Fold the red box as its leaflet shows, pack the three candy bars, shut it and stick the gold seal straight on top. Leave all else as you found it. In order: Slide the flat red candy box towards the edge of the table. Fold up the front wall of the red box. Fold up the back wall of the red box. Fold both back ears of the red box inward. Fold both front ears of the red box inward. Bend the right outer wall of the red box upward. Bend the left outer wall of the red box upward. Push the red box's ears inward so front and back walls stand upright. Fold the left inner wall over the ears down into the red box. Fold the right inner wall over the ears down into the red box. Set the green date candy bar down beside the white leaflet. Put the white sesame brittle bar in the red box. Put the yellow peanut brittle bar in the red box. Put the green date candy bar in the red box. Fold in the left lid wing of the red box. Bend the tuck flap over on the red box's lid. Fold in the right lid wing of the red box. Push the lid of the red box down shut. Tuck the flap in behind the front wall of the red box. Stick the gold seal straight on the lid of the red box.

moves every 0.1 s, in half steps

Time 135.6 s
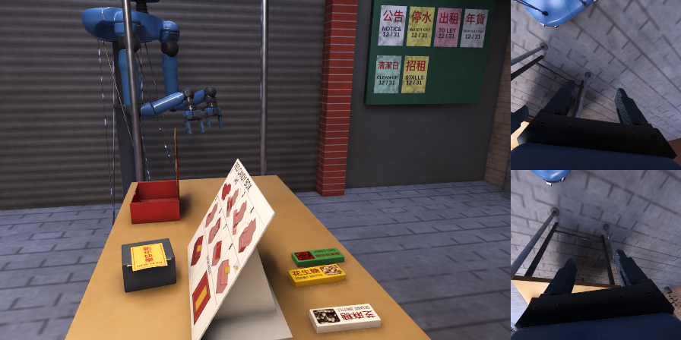C515 R413586787522594474577500564074e326552778 L436586835513598483579500561074e359552881

B518522483
B515520484
B513517486
B511513489
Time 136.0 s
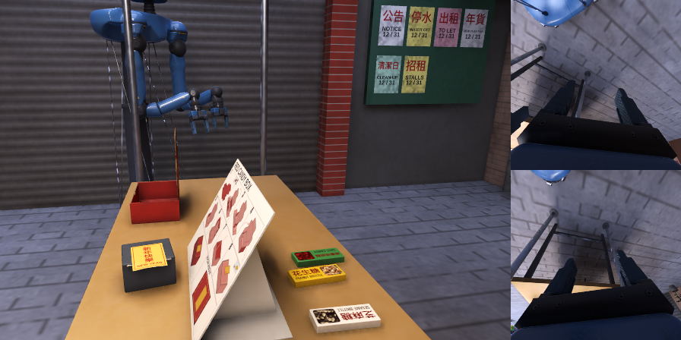C515 R420586789521594473579500561074e332552784 L445586836512598483582500558074e371552885

B509510492
B506508494
B504505496
hold
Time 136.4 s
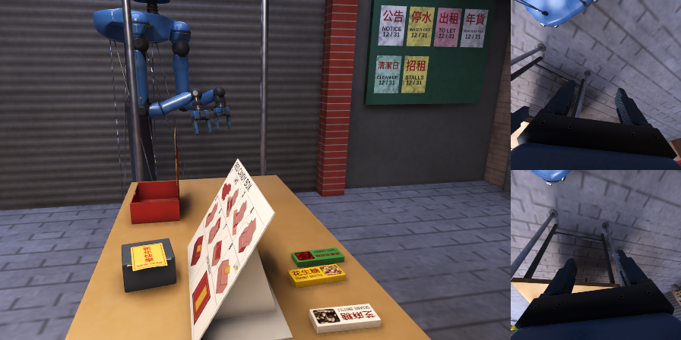C515 R422586789521594472580500559074e335552786 L448586836512598483583500556074e376552887

B501501500
B503503499
B507505498
B510507497
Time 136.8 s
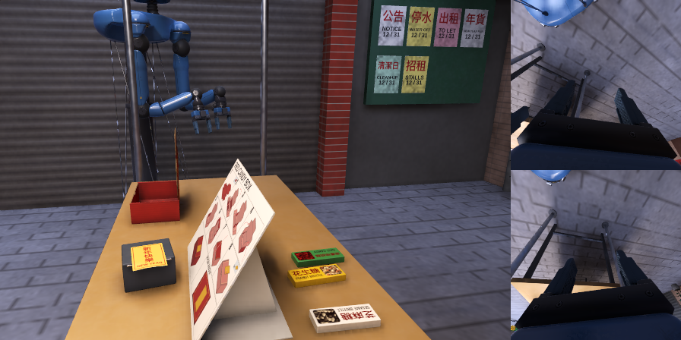C515 R424585789521594472581499559074e337552787 L449586836512598483583500556074e378552887

B512508496
B514510495
B517512494
B519514493
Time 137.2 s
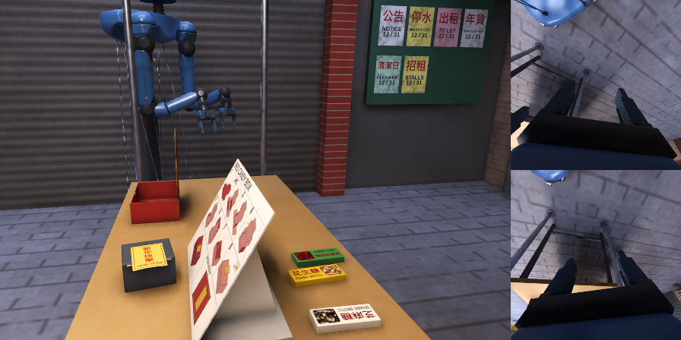C515 R431586790520594472582500558074e343552789 L458586836512598482584500554074e386552888

B521515493
B524517492
B526519491
B528520490
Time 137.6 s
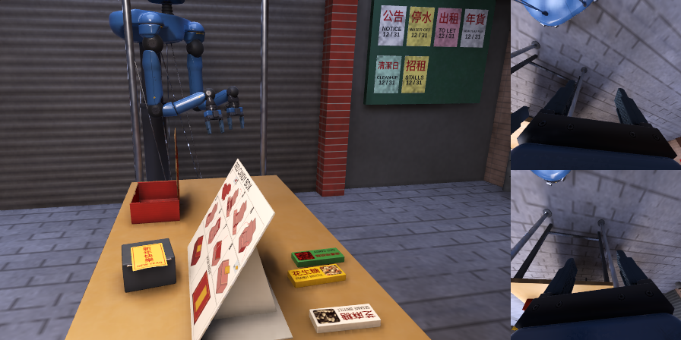C515 R443586791519594471583500556074e354552792 L471586836511598482585500552074e400552890

B530521490
B532522490
B534524489
B535525488
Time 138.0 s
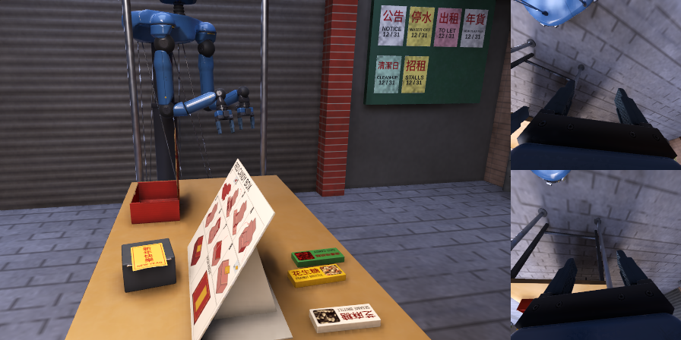C515 R458586792518594471585500553074e370552795 L488586836511598482587500549074e418552893

B537526487
B538527487
B540527487
B540528486
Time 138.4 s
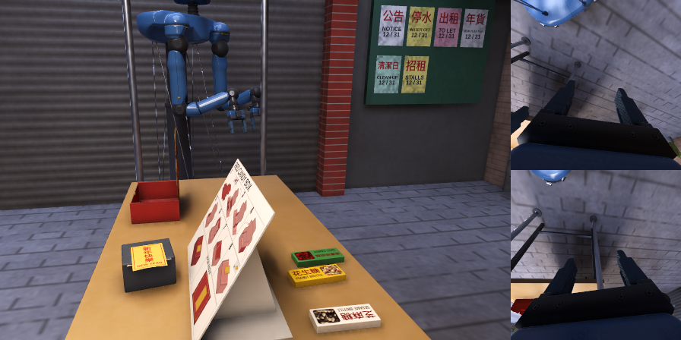C515 R477586792517594470587500549074e388552799 L508586835510598481589500546074e440552894

B541529486
B542530485
B543530485
B543530485
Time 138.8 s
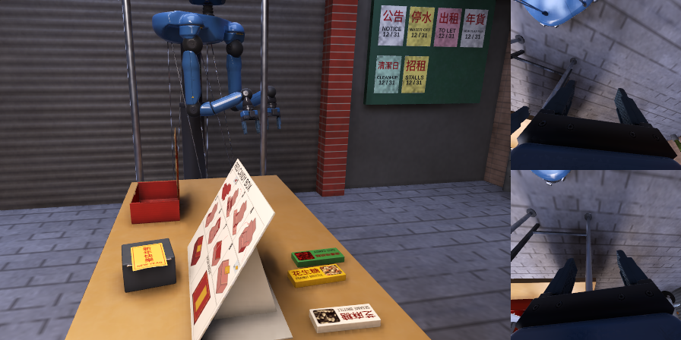C515 R496586791516594469589500545074e408552802 L529586833509598481591500542074e464552895

B544530486
B544530486
B543530485
B543530485
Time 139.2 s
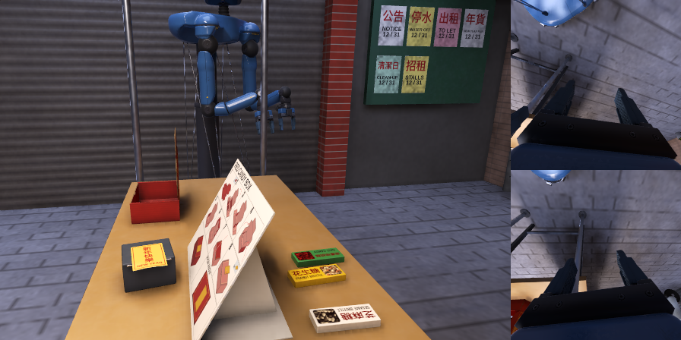C515 R517586789514594469591500541074e429552804 L552586829508598481593500537074e489552894

B543530485
B542530486
B541529486
B540528486
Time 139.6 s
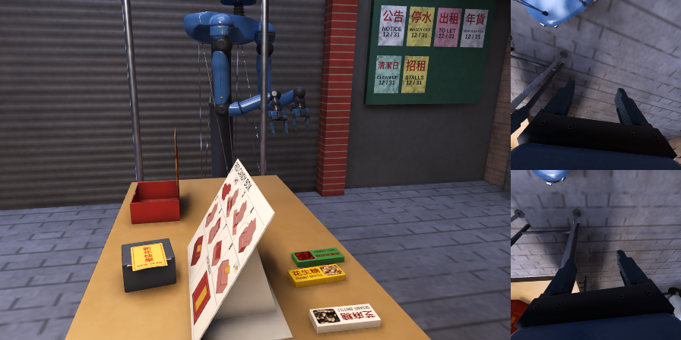C515 R537586787513594468593500537074e449552806 L573586825507598480594500533074e514552893

B540528486
B538527487
B537526488
B535525488
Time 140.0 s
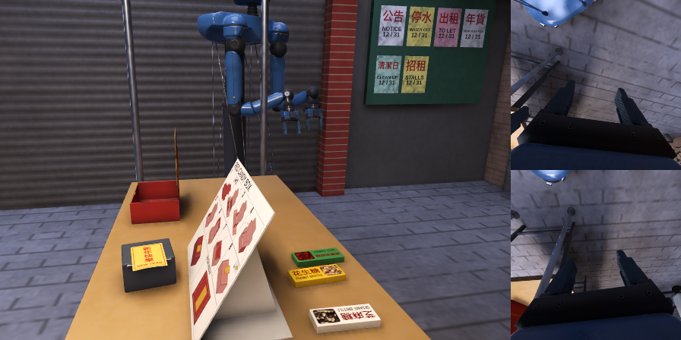C515 R554586784512594468594500533074e468552806 L592586821506598480596500529074e536552891

B534524489
B532522489
B530521490
B528520490
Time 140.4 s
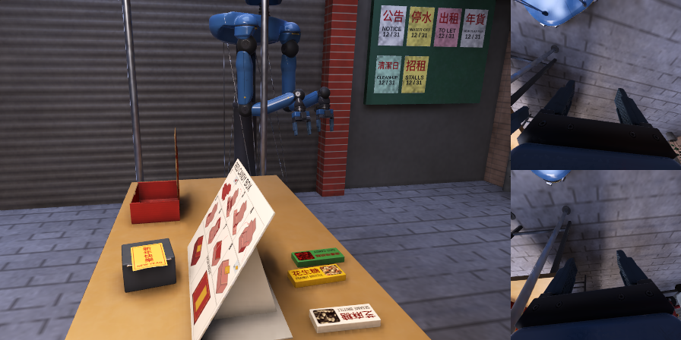C515 R569586781510594467595500530074e484552806 L608586816506598480596500526074e555552888

B526519491
B524517492
B522515493
B519513493
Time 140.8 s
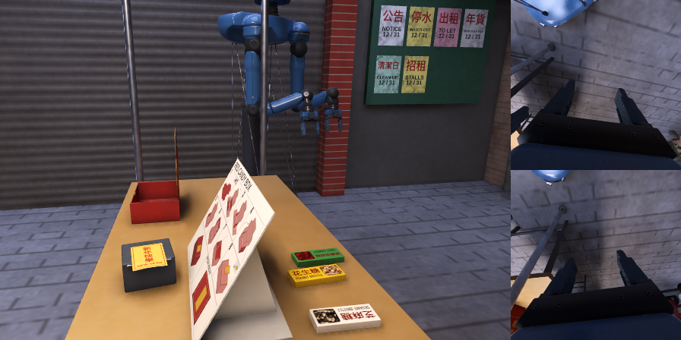C515 R580586778510594467596500528074e496552806 L620586813505598480597500524074e569552886

B517512494
B514510495
B512509496
B509507497
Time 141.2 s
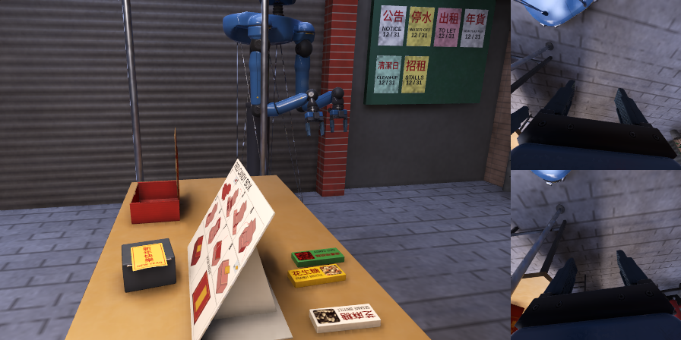C515 R586586776509594467596500526074e503552805 L626586810505598480597500522074e577552884

B506505498
B504502499
hold
hold
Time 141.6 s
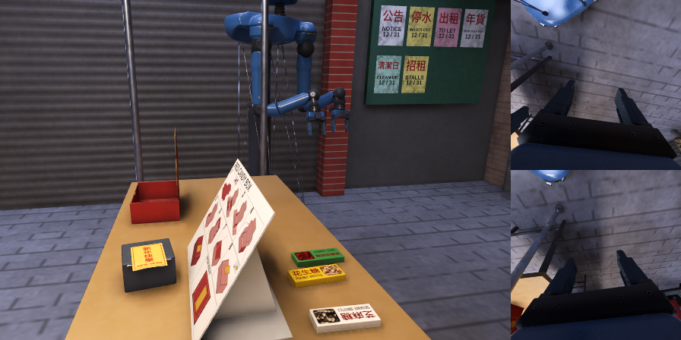C515 R587586776509594467597500526074e505552805 L628586810505598479598500522074e580552884

hold
hold
hold
hold
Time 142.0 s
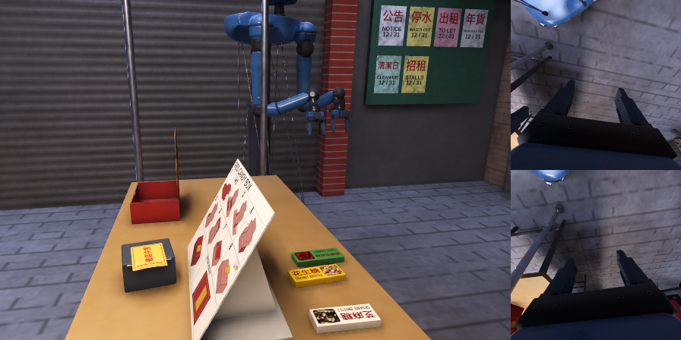C515 R587586776509594467597500526074e505552805 L628586810505598479598500522074e579552884

hold
hold
hold
hold
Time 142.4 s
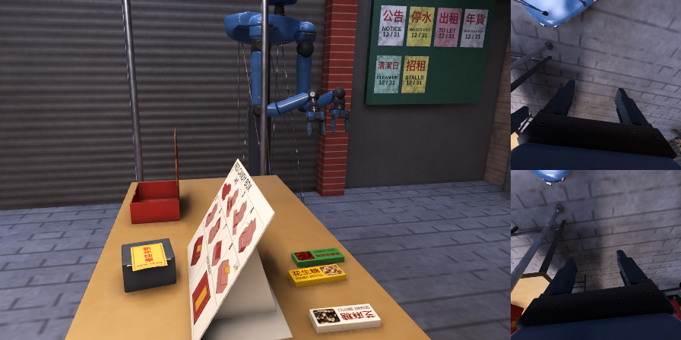C515 R587586776509594467597500526074e505552805 L628586810505598479598500522074e580552884

B501500499
B503501498
B504501497
B506501497
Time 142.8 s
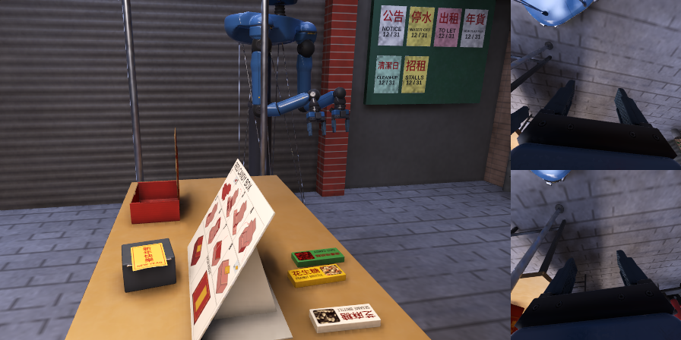C515 R587586775509594467597500525074e506552804 L629586809505598479598500522074e581552883

B507502496
B508502495
B509502493
B511503493
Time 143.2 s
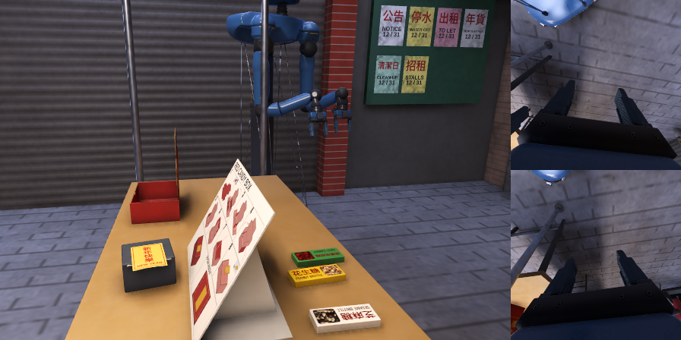C515 R589586772508594467597500524074e508552803 L631586805504598479598500520074e584552880

B512503492
B513503491
B514504490
B516504490
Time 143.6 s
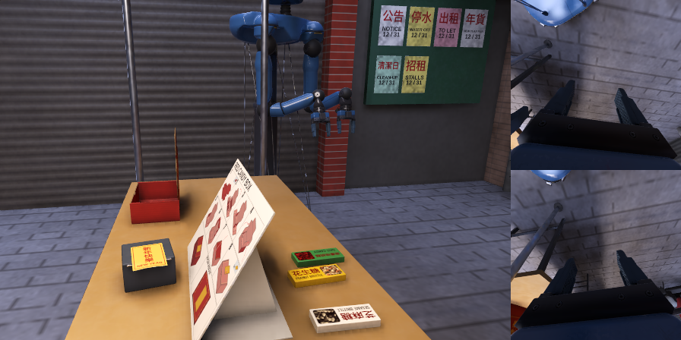C515 R593586767507594466598500521074e512552801 L635586799504598479599500517074e590552876

B517504489
B519504488
B520505487
B521505487
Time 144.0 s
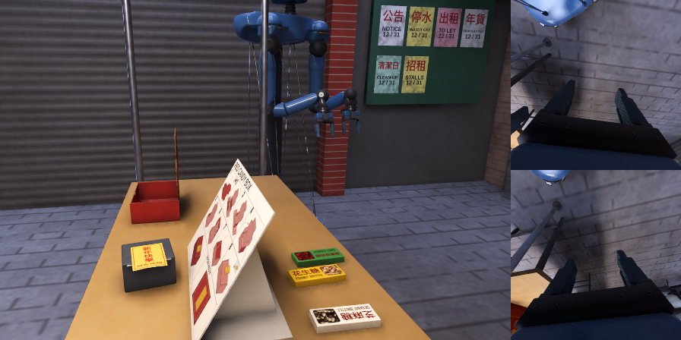C515 R597586761506594466599500517074e517552797 L640586791503598479599500513074e598552869

B521505486
B523506485
B524506484
B525506483
